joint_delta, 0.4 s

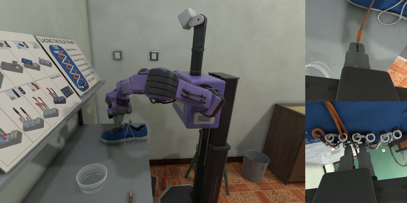R joints 96 41 63 89 -10 -66 117, 485 -66 102, -27 73 -63, -96 -22 17, 12. L joints 118 34 66 113 -59 -75 19, 468 53 180, 19 -15 -97, -96 -24 -15, 2. Torso joints 739. Base. Camera 379 862 567, -11 -94 -31, -99 10 2

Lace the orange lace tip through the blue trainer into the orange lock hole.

R566552499560501489545500 L665476541499583375573498 B500500500
